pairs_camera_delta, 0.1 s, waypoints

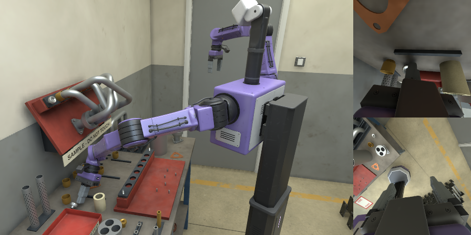R 245 -307 1515, -2 93 36, 66 -26 71, 94. L -409 354 1004, -27 95 -19, 90 18 -40, 0. Base. Camera 1523, 2 -93 -36

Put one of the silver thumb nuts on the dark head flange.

R: position x=-1 y=+0 z=+0 | L: position x=-3 y=-17 z=+0 rotation rx=-4.0 ry=-1.2 rz=+1.5 grip=+23 | base forward=+0 left=+0 turn_left=+0.0
